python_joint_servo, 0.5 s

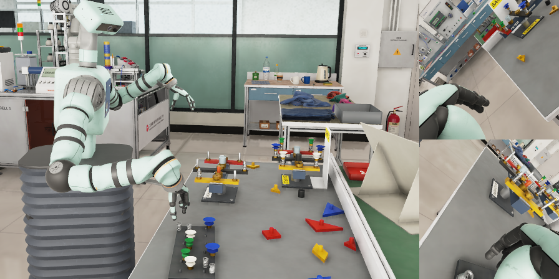R joints -9 48 23 102 114 -100 -30, 330 -445 861, 0 0 -100, 58 81 0, 27, tips 12 12 105, 13 66 106, 6 37 63. L joints 5 63 24 122 101 -105 45, 400 411 1038, 0 0 -100, -98 17 0, 81, tips 13 10 103, 18 -89 104, 3 -90 105. Torso joints 275. Base. Camera 252 -1683 1382, 13 96 -23, 99 -13 1
right.servo_j([-0.154, 0.837, 0.393, 1.789, 1.998, -1.748, -0.525])
right.gripper.move(0.027)
right.move_thumb(0.012, 0.012, 0.105)
right.move_index(0.013, 0.066, 0.106)
right.move_middle(0.006, 0.037, 0.063)
left.servo_j([0.087, 1.104, 0.420, 2.135, 1.770, -1.828, 0.780])
left.gripper.move(0.081)
left.move_thumb(0.013, 0.010, 0.103)
left.move_index(0.018, -0.089, 0.104)
left.move_middle(0.003, -0.090, 0.105)
torso.move(0.275)
base.move(0.000, 0.000, 0.000)

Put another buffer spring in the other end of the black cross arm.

right.servo_j([-0.141, 0.775, 0.363, 1.733, 1.928, -1.719, -0.605])
right.gripper.move(0.013)
right.move_thumb(0.013, 0.022, 0.105)
right.move_index(0.013, 0.055, 0.106)
